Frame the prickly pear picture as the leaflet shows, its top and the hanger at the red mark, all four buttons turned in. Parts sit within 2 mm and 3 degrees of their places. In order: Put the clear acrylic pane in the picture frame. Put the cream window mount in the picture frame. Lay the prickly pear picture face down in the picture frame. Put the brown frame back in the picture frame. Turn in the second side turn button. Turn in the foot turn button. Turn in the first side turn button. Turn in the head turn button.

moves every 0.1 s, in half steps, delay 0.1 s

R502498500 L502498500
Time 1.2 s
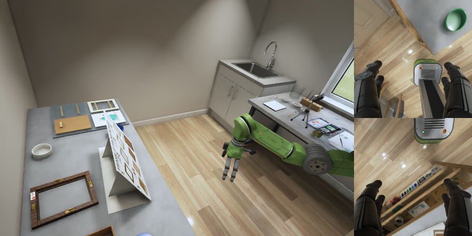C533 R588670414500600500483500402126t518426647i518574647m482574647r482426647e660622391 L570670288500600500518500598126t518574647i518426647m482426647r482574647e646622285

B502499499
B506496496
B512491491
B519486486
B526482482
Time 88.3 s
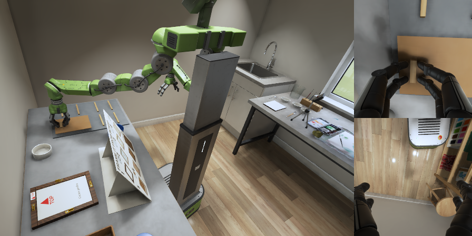C533 R510689626500600500424500434126t518408634i518592634m482592634r482407634e561649573 L348701498497600499587503549016t519516646i518484647m482484647r482517647e425622499

Lt500495500i500506500m500505500r500495500
Lt500499499i500502499m500502499r500498499
Lt500490495i500515493m500515493r500485493
Lt500481490i500528484m500528485r500472485
Lt500475486i500536477m500535478r500465478
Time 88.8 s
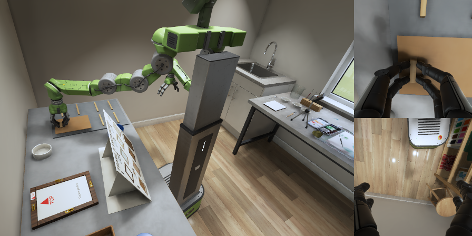C533 R510689626500600500424500434126t518408634i518592634m482592634r482407634e561649573 L348701498497600499587503549010t519513646i518487647m482487647r482513647e425623499

Li500535479m500534479
Li500534479r500466479
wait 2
L503470500
L504442499
L503412498
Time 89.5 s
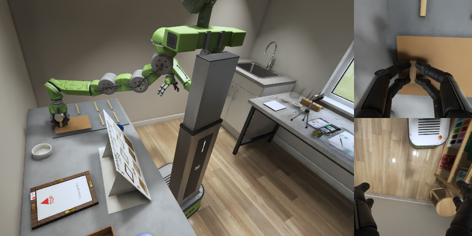C533 R510689626500600500424500434126t518408634i518592634m482592634r482407634e561649573 L348700498497600499587503549007t519512646i518488646m482488646r482512646e426622499

L507400490
L511402457
L518420420499498498500
L521450390500496497500
L523474376502496499500e506498444
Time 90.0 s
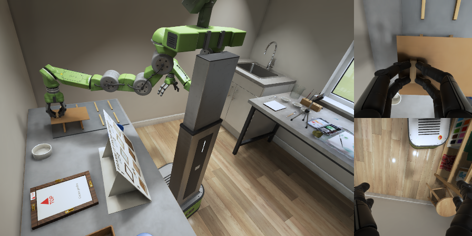C533 R510689626500600500424500434126t518408634i518592634m482592634r482407634e561649573 L349678490496600498587504550007t519512645i518488646m482488646r482512646e429617495

L525488372502496499500
L528488373499496498500
L535488375499496498500
L543492379
L550496382500496500500
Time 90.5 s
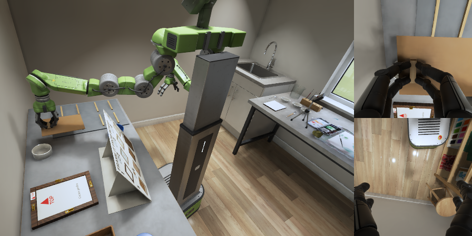C533 R510689626500600500424500434126t518408634i518592634m482592634r482407634e561649573 L355674457497600499585503553007t519512645i518488646m482488646r482512646e431616480

L552498385498496501500
L549498394497496500500
L544498411499496498500
L535498430e508500464
R503500500e498500501 L530498446500498500500e509506471
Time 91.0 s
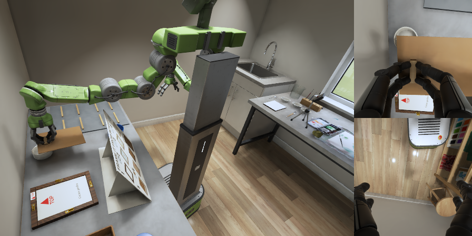C533 R510689626500600500424500434126t518408634i518592634m482592634r482407634e561649573 L367674429497600499583503555007t519512645i518488646m482488646r482512646e436615467

Re503496498 L522496459
L516496468
L511498482
hold
hold
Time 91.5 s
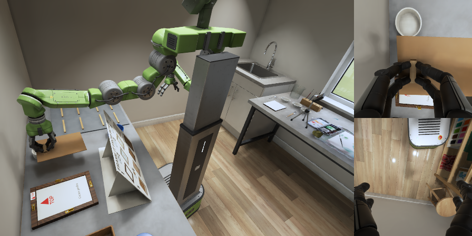C533 R510689626500600500424500434126t518408634i518592634m482592634r482407634e561649573 L372674419497600499583503556007t519512645i518488646m482488646r482512646e438616462

hold
hold
B497501500
B488503499
B475506499
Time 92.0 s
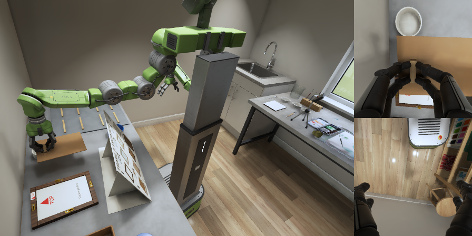C533 R510689626500600500424500434126t518408634i518592634m482592634r482407634e561649573 L372674418497600498583503556007t519512645i518488646m482488646r482512646e438616462

B461510498
B450513498
B442515498
B438515498
B438515497
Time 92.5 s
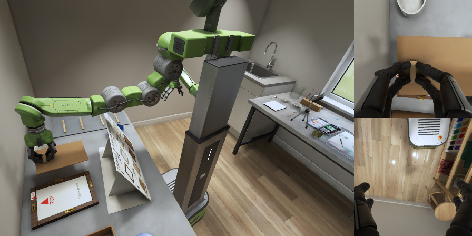C533 R521689607500600500424500435126t518408634i518592634m482592634r482407634e572649553 L381674400497600499583503555007t519512645i518488646m482488646r482512646e448616443

B441515497
B446514498
B455512498
B466509499
B479505499
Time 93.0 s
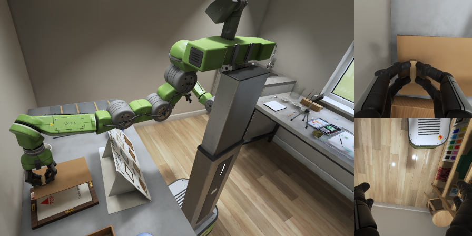C533 R536689580500600500423500436126t518408634i518592634m482592634r482407634e586649526 L394674374497600499584503555007t519512645i518488646m482488646r482512646e461616417

hold
hold
hold
hold
hold
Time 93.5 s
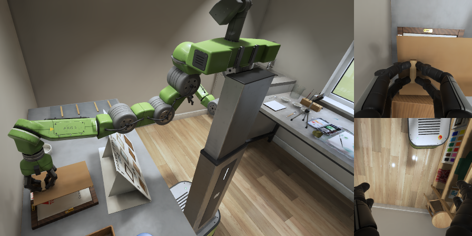C533 R538689576500600500423500436126t518408634i518592634m482592634r482407634e588649522 L396674371497600498584503554007t519512645i518488646m482488646r482512646e463616413

hold
hold
hold
hold
hold
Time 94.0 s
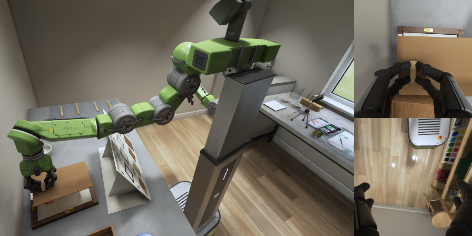C533 R538689575500600500423500436126t518408634i518592634m482592634r482407634e588649522 L396674370497600499584503555007t519512645i518488646m482488646r482512646e463616413

L502520503500502497500
L504544502504502495500
L505566504505502494500
L504570502504502495500
L504566505
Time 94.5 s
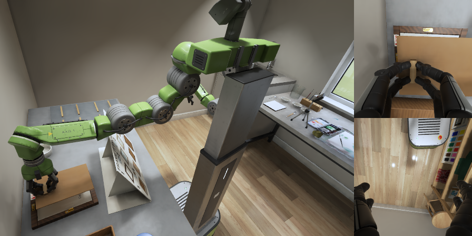C533 R538689575500600500423500436126t518408634i518592634m482592634r482407634e588649522 L396682371501600501584499554007t519512645i518488646m482488646r482512646e461617412

L502552503
L504538502
L504526502
L503512500
L503502500500500500500
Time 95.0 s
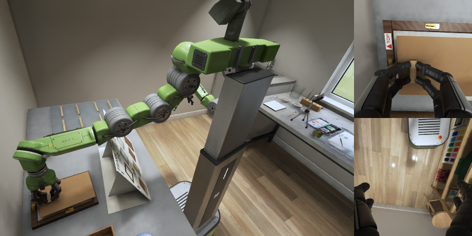C533 R538689576500600500423500436126t518408634i518592634m482592634r482407634e588649522 L396696371502600501585498553007t519512645i518488646m482488646r482512646e460620411

hold
L503498500
hold
hold
hold
L498500501
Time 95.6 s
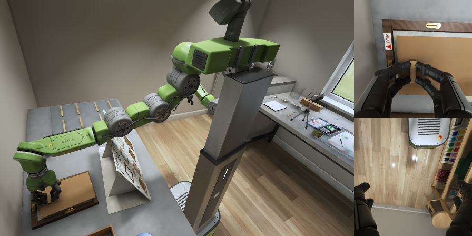C533 R538689575500600500423500436126t518408634i518592634m482592634r482407634e588649522 L396696371502600501585498553007t519512645i518488646m482488646r482512646e460620411

L494504502499500498500
L490508503
L488510504498500497500
L487510502
L491508502497500500500
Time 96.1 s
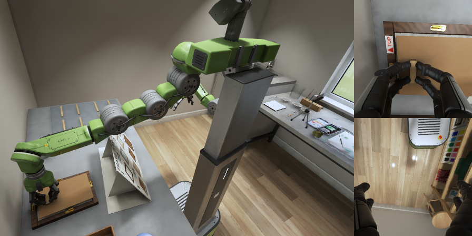C533 R538689575500600500423500436126t518408634i518592634m482592634r482407634e588649522 L393699372504600500585496553007t519512645i518488646m482488646r482512646e456617410

L498506501
L501506502
L503504500
L503502500
L502500503e498504501
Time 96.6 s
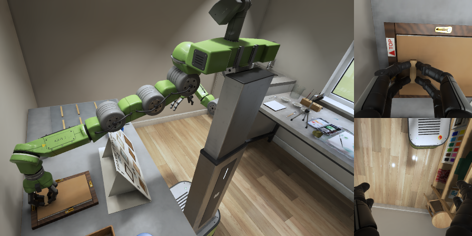C533 R538689575500600500423500436126t518408634i518592634m482592634r482407634e588649522 L392701372504600499585497553007t519512646i518488646m482488646r482512646e453613410

L502498503e504514505
L502502503501500502500e509524506
L503504500502500506500
hold
L506502501501500504500
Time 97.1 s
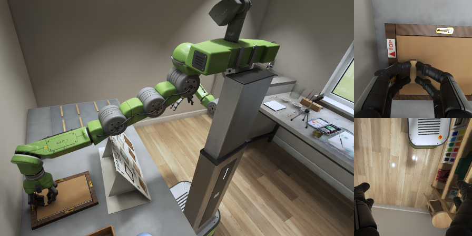C533 R538689575500600500423500436126t518408634i518592634m482592634r482407634e588649522 L391702372501600500585499553007t519512646i518489646m482488646r482512646e454618410

hold
L506500501
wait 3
Lt500488495i500519492m500518492r500482492
Lt500499500i500501500m500501500r500499500
Lt500501500i500499500m500499500r500501500
Lt500501500i500499500m500499500r500501500
Lt500502499i500499499m500499499r500501499
Lt500502500i500498500m500498500r500502500
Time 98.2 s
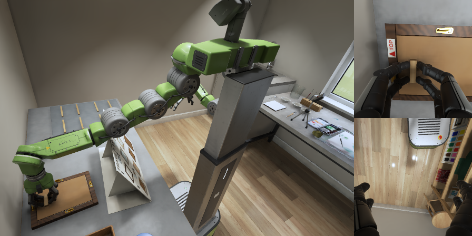C533 R538689575500600500423500436126t518408634i518592634m482592634r482407634e588649522 L392702372500600500585500553012t519515646i518486646m482486646r482514646e456621411

Lt500510500i500490500m500490500r500510500
Lt500511501i500487501m500487501r500513501
Lt500511501i500486501m500487501r500513501
Lt500507500i500489500m500490500r500510500
Li500492500r500507500
Lt500498500i500502500m500502500r500498500
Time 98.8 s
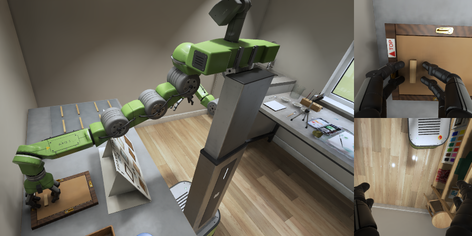C533 R538689576500600500423500436126t518408634i518592634m482592634r482407634e588649522 L392702372500600500585500553038t519527647i518473646m482473646r482527646e456621411

Lt500489498i500515497m500515497r500485497
Lt500480494i500529491m500528491r500472491
Lt500476490i500534485m500534485r500466485
R503496500 L503494500t500507503i500490504m500490504r500510504
R503500500 L503496500t500513505i500484506m500484506r500514505
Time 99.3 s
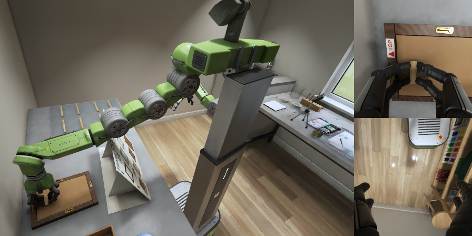C533 R538689575500600500423500436126t518408634i518592634m482592634r482407634e588649522 L392703372500600500585500553009t519513642i518489642m482488642r482513642e456621411

Lt500515505i500482506m500482506r500516505
L506500501t500507502i500490502m500491502r500509502
Lm500495501r500505501
Lt500498499m500497500r500502500
Li500498500
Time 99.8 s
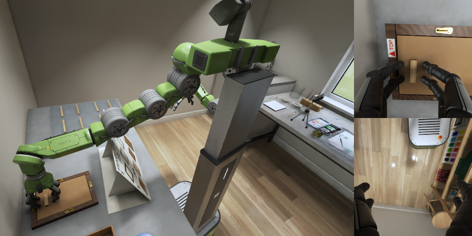C533 R538689576500600500423500436126t518408634i518592634m482592634r482407634e588649522 L392702372500600500585500553038t519527648i518473647m482474647r482527647e456621411

R502492499 L504498502t500498499i500499500m500498500r500501500
R503480500e500480500 L506484501i500499500m500499500e500482500
R503462500e500464500 L504464502r500499500e499464498
R503448500e500452500 L503444500i500502500m500502500r500497500e500454500
R504446499e500450500 L506442501m500503499e501456502
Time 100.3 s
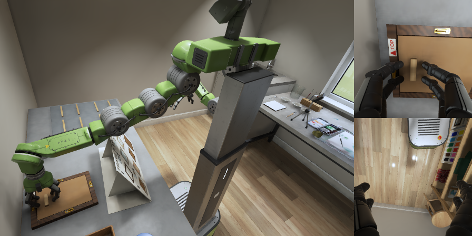C533 R538685575500600500423500436126t518408634i518592634m482592634r482407634e588645522 L392699372500600500585500553037t519525647i518472647m482472647r482528647e456617411

R504448499e500450500 L506444501i500503499e500452500
R503452500e500452500 L506450501e499450498
R501454502e498452501 L503454500i500501500e497450500
R500460500e500458500 L503458500e496452498
R502472499e502468499 L503472500e495454496
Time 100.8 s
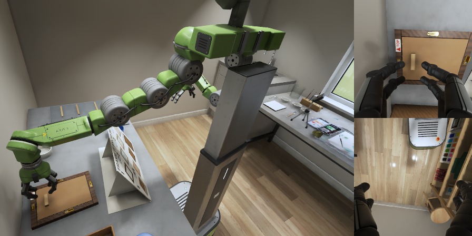C533 R538671576500600500423500436126t518408634i518592634m482592634r482407634e588633522 L392685372500600500585500553034t519525646i518475646m482475646r482525647e456606411

Le496470498
hold
hold
hold
hold
